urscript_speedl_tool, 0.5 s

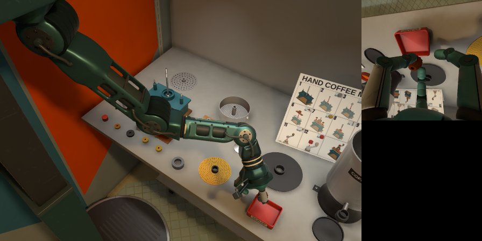R 235 907 474, 21 98 -1, -27 7 96, 36, tips 0 -20 151, 31 18 150, -20 12 152. Base. Camera 1774, -2 75 66, 100 2 0

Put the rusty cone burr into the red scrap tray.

speedl(in_tool([0.018, 0.006, 0.085, 0.00, 0.00, 0.00]), a=5)
rq_move(218)
set_thumb([0.000, 0.000, 0.000])
set_index([0.000, 0.000, 0.000])
set_middle([0.000, 0.000, 0.000])
set_base([0.000, 0.000, 0.000])
